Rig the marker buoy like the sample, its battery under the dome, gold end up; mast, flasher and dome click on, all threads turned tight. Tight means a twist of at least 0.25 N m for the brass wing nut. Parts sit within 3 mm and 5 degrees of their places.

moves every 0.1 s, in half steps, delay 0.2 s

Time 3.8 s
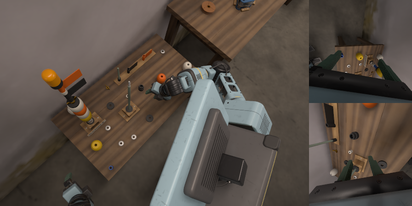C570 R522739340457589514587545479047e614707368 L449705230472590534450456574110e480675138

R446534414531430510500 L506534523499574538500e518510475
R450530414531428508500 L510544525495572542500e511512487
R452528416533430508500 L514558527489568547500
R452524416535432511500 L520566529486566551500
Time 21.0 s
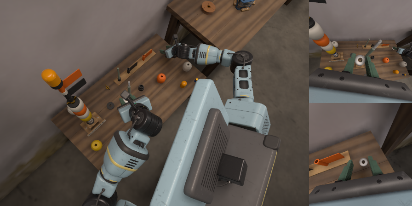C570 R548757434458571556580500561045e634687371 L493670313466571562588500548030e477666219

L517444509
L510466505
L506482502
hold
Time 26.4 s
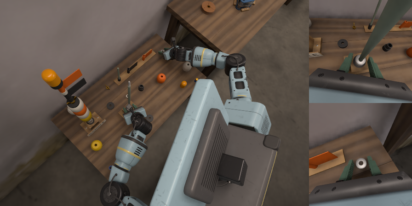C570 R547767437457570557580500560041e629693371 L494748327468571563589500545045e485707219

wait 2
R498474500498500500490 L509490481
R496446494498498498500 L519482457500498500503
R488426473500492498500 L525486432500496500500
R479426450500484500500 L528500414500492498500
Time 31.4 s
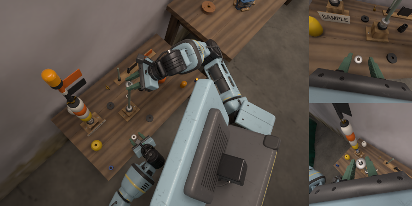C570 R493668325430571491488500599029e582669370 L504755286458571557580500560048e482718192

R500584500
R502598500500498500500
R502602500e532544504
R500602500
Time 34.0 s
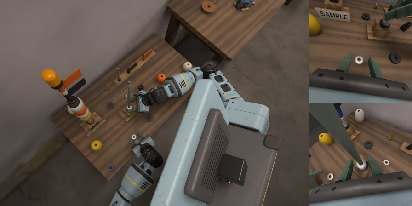C570 R493747326430571491487500599044e599706367 L503760287458571556580500561048e483719192

L498514504
hold
hold
hold
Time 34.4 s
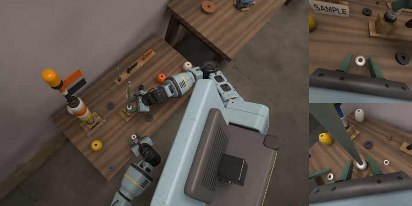C570 R493747326430571491487500599044e599706367 L502767288457571557580500560048e485721192

L500500500500500500475
hold
hold
hold
hold
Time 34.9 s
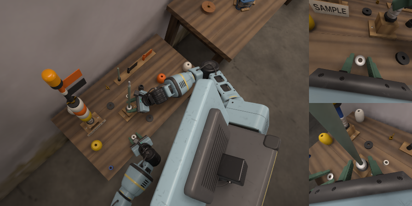C570 R493747326430571491487500599044e599706367 L502767288457571557580500560031e485721192

hold
hold
L500500500500500500490
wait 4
R522490502 L500474500500498498500
R548480507 L500444504
R571476521 L499416512500500500500
R586478532498500500500 L499402520500504500500
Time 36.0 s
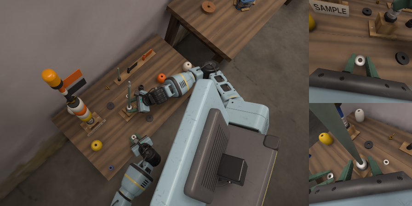C570 R493746326430571491487500599044e600706367 L502766288457571557580500560029e484721192

R591482543 L496394526500504500500
R583486544 L498394528500504500500
R564492535500500500500 L498396528500506500500
R542494525 L496396528500506500500
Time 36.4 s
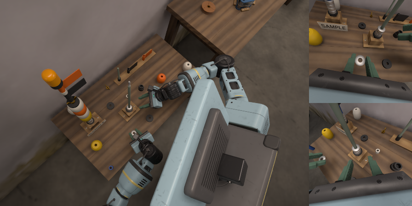C570 R512741332430571491488500599044e619696372 L502745292459571557581500559029e480713197

R525498516 L496394530500504500500
R515500509 L496394530500504500500
L498394528500504500500
R502500500 L498394528500504500500
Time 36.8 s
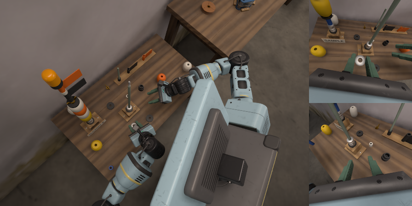C570 R522739338430571491488500599044e631688372 L501722298461571559583500556029e477701206

L496396528500506500500
L496396528502506500500
L498394528502504500500
L498394528500504500500
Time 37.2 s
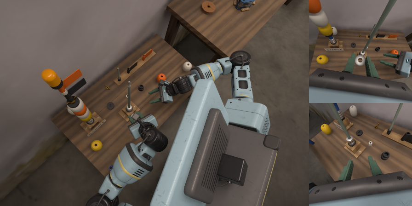C570 R523740339430571491488500599044e632687372 L501700303463571560585500552029e476688214

L498394528500506500500
L496394528
L496396528502504500500
L496404526502504500500
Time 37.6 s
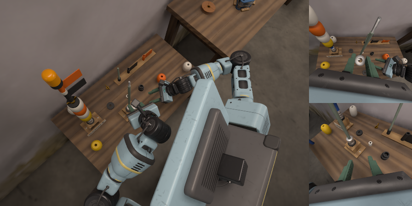C570 R523740339430571491488500599044e632687372 L501677309466571561587500549029e477673221

L499426520500504500500
L499448514
L497468508
L498482504
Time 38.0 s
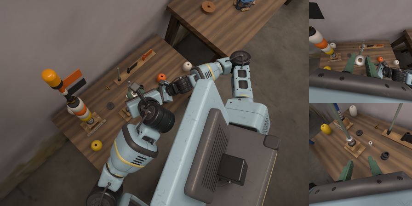C570 R523740339430571491488500599044e632687372 L500659314467571563588499547029e481660226

L500492502502502500500
hold
L500502500500500500500
hold
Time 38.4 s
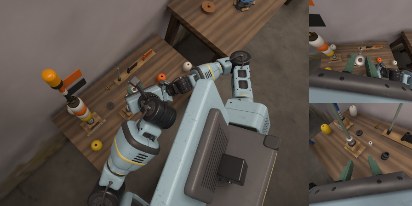C570 R523740339430571491488500599044e632687372 L500653316468571563589500546029e482657227

L500500500
hold
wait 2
L488502521
L479506543
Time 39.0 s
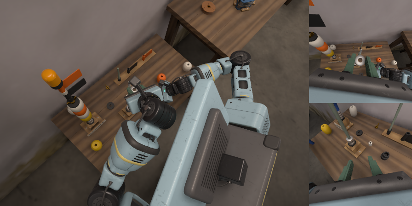C570 R523740339430571491488500599044e632687372 L500653316468571563589500546029e482657227

L476516552
L479528547
L486544527
L495552510
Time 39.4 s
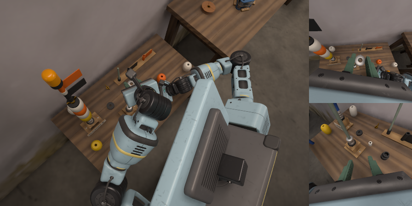C570 R523740339430571491488500599044e632687372 L497654323468571563589500546029e484657230

L500552500
L500546498
L500548500
L500556500
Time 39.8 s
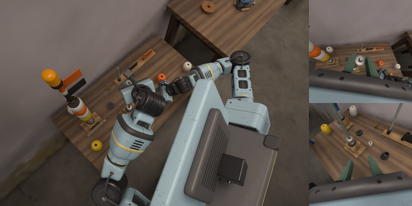C570 R523740339430571491488500599044e632687372 L495663327468571563589500546029e484663231

L500578500
L500598500
L500608500
L500610500
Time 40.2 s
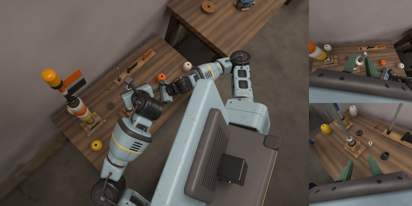C570 R523740339430571491488500599044e632687372 L495677327468571563589499546029e482671229

L500610500
L500610500
L502610498
L500612498
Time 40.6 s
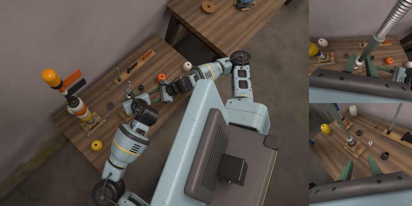C570 R523740339430571491488500599044e632687372 L494701327468571563589499546029e481685225

L500610500
L500608500
L500590500
L500570498
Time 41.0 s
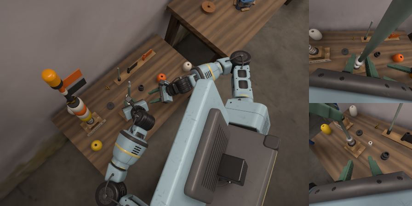C570 R523740339430571491488500599044e632687372 L494721327468571563589499546029e483698222

L500550498
L500534500500500502516
L500516500
L502504500
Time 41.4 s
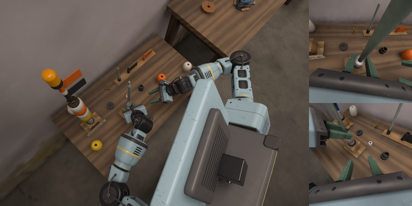C570 R523740339430571491488500599044e632687372 L494740327468571563589499546029e485706220

hold
L500500500
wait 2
R489502481500500500493 L509490481
R477506456 L517478457
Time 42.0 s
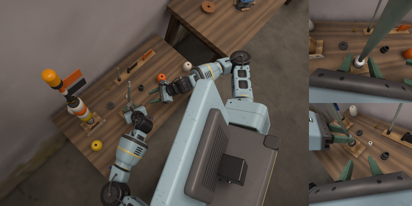C570 R523740339430571491488500599044e632687372 L494743327468571563589500546045e486707220

R465508429 L501468434
R456512413 L478464420
R453514404 L452466416
R453514402e402570475 L436468419
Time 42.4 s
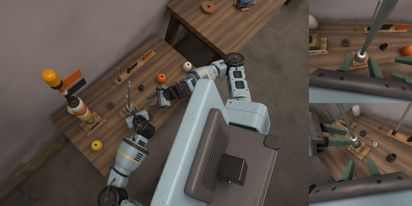C570 R519741330430571491488500599037e624694372 L496739319467570563589500546045e482707214

R453514404e400564465 L429470423
R451514404e401562455 L429468423
R451514404e404558447 L429468423
R453512402500500502500 L429470421498502498500
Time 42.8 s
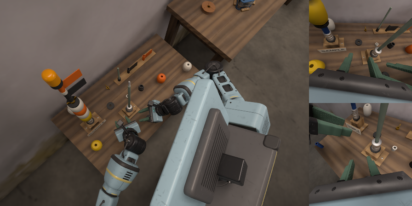C570 R508744310430571491487500599037e604709366 L484732301467570563589500546045e474702195

R453512404 L431470421
R453514404 L431468423500500500500
R451514404 L431470423
R451514402 L429470423
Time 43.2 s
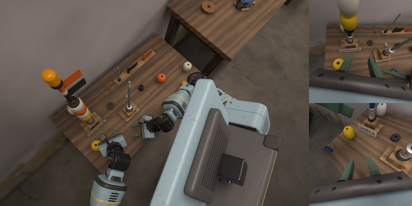C570 R498747289430571491488500599037e584721353 L469725285469571563589499545045e471695175

R453514402 L431470423
R453514404 L435472427
R455512407 L450478444
R456512413 L467486462
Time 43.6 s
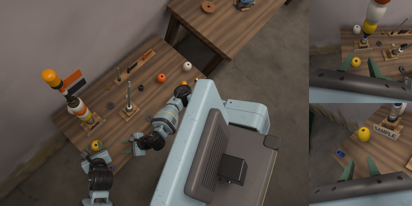C570 R487750268430571491488500599037e567727336 L454718268468571563589500545045e473688156

R467510431 L479492478
R477506452 L487496487
R486504473
R493502485
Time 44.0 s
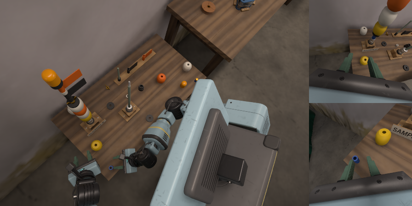C570 R478753250430571491488500599037e556727319 L446715259468571563589500545045e476685148

R496502494
hold
hold
hold
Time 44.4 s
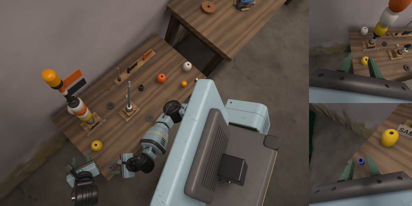C570 R476754246430571491488500599037e554727315 L445715258468571563589500545045e476684148

hold
R492516497
R484532495
R482544495
R486546497
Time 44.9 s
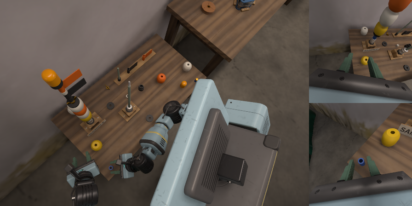C570 R475756245430571491487500599037e554727315 L446715258468571563589500545045e476685148

R492542499
R496532500
R498518500
hold
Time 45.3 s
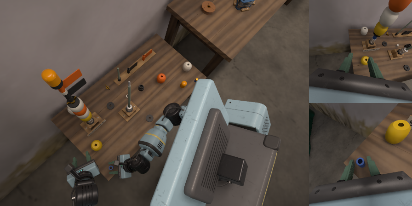C570 R472764245430571491488500599037e555729312 L446715258468571563589500545045e476685148

hold
hold
R500498500500502498480
hold
R498500500500500500500
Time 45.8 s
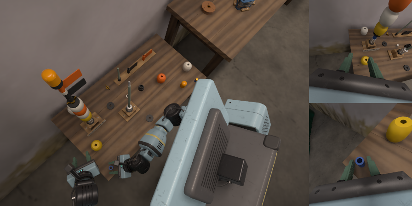C570 R472767245430571491488500599037e556730312 L446715258468571563589500545045e476685148

hold
hold
hold
R500476504
R503450514
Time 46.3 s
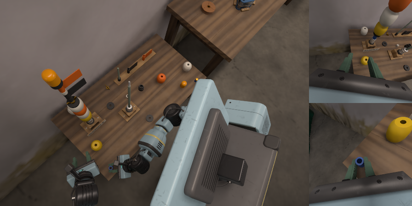C570 R472766245430571491488500599021e556730312 L446715258468571563589500545045e476685148

R511444547e507490547 L500498500
R520454582
R527454598
R529452598
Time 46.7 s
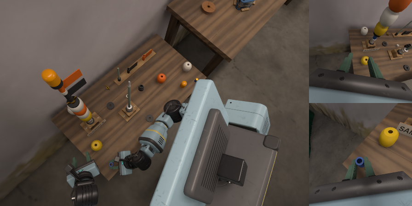C570 R474757252430571491488500599021e555728316 L446714258468571563589500545045e476685148

R531448594
R532442590
R532436586
R532432582
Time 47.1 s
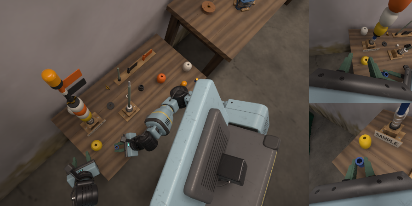C570 R480746272430571491488500599021e563724335 L446714258468571563589500545045e476685148

R534428579
R535426575
R535422573
R535420571
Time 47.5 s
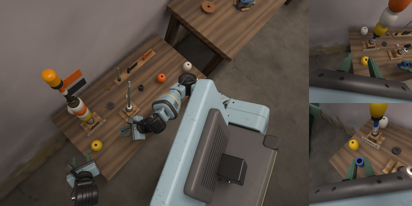C570 R488731290430571491488500599021e571715351 L446714258468571563589500545045e476685148

R533418567
R532414562
R528410558
R528406554
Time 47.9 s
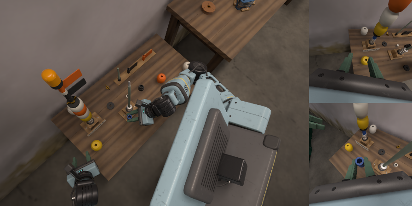C570 R494716303430571491488500599021e580703362 L446714258468571563589500545045e476685148

R525404550
R523402548
R519398543
R517396537
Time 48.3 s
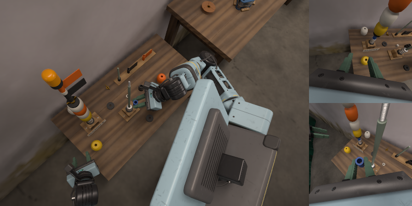C570 R500695314430570491488501599021e586691369 L446714258468571563589500545045e476685148

R514394533502500498500
R512396529
R508402523
R507414517
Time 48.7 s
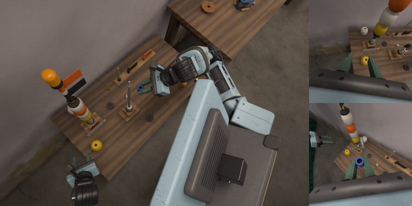C570 R505670324430571491488500599021e587679372 L446714258468571563589500545045e476685148

R503438510
R502464504
R500482502
R500488502
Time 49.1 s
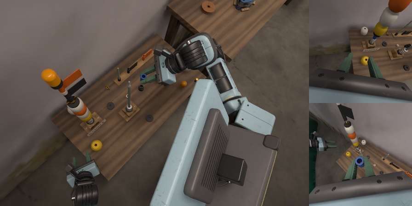C570 R506654327430571491488500599021e584669371 L446714258468571563589500545045e476685148

hold
hold
hold
hold
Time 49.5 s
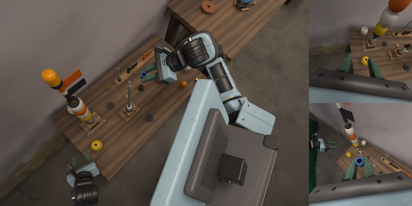C570 R506652327430571491488500599021e583667371 L446714258468571563589500545045e476685148

hold
R476502496
R452502495
R438510492
R440518492
R462536495500500502500
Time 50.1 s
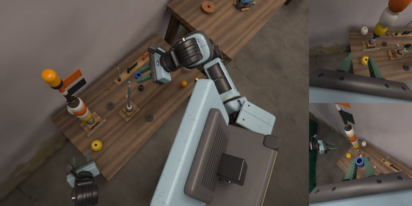C570 R500652326430571491488500599021e580667369 L446714258468571563589500545045e476685148

R486550499
R500552500
R502548500
R500546500
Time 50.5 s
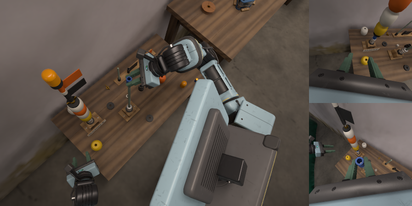C570 R493659325430571491488500599021e576671368 L446714258468571563589500545045e476685148

R500550500
R500572500
R500594500
R500606502
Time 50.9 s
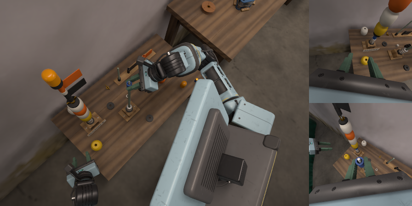C570 R493671325430571491488500599021e579677369 L446714258468571563589500545045e476685148

R500608500
R502610500
R502610500
R500610500
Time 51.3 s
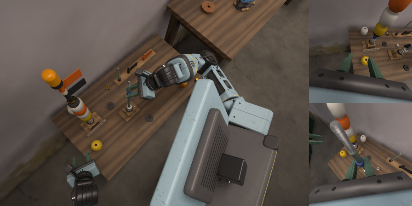C570 R493694325430571491488500599021e586689370 L446714258468571563589500545045e476685148

R500608500
R500608502498500500500
R500606500
R500590500
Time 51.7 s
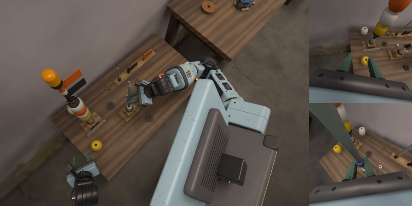C570 R493718326430571491488500599021e594700369 L446714258468571563589500545045e476685148

R500570500
R500550500
R500534500500500500515
R500516500
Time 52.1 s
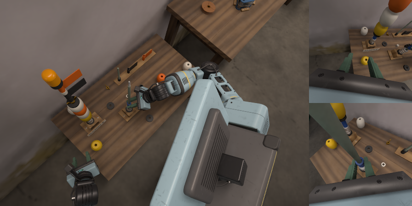C570 R493735326430571491488501599021e599708366 L446714258468571563589500545045e476685148

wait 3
R500500500
hold
hold
R520492503 L517510511500500500517
R539482509 L538520527
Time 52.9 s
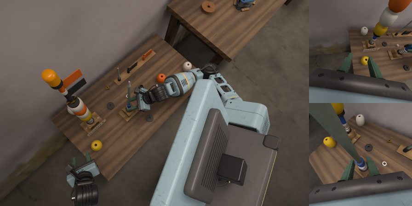C570 R493739326430571491488501599036e599710365 L446714258468571563589500545045e476685148

R556480532500508500500 L563530543
R560484556500516500500 L576536554
R557494576500522500500 L584542558
R550500586500526500500 L584542558
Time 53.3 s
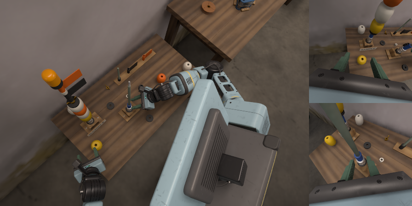C570 R500736329430571493490500600036e607706368 L453718263468571563589500545062e475688152

R548504590500528500500 L584542558
R548506590502530500500 L584542560
R546512585500530500500 L586542558
R541516577500526500500 L586542558
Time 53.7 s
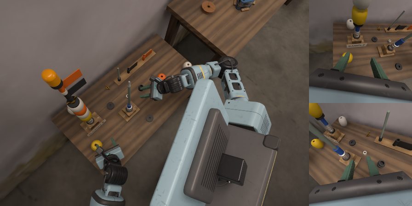C570 R510735344429571504506500600036e622698371 L469726274468571563589500545062e473696166

R532516558500518500500 L584542558
R521512540500512500500 L584542558
R512508523500508500500 L584542556
R507504513502506500500 L584542558
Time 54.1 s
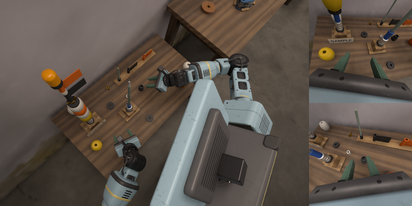C570 R520738362432571519527500596036e632692371 L489736288468571563589500545062e475707183

R502502506 L584542558
L586542556500502502500
L584540556
R500500498 L578538554500500500500
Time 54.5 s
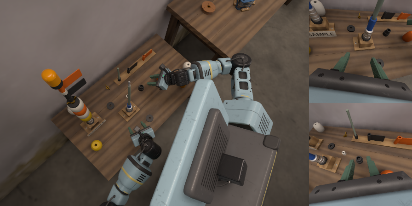C570 R522740366433570522531499595036e634691370 L507745301468571563589500546062e483716202

L561530542
L542522527
L525512516
L513508509
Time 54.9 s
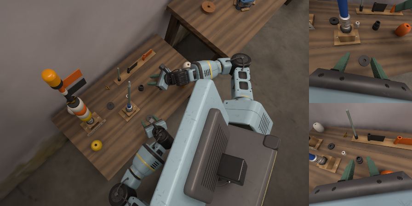C570 R522740366433570522531499595036e634691370 L523753312468571563589500545062e494722216

L506504504
L502500500
hold
hold
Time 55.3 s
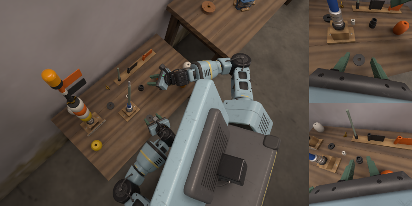C570 R522740366432570522531499595036e634691370 L527755314468571563589500545062e497723219

hold
L498514504
L495528508
L495540510
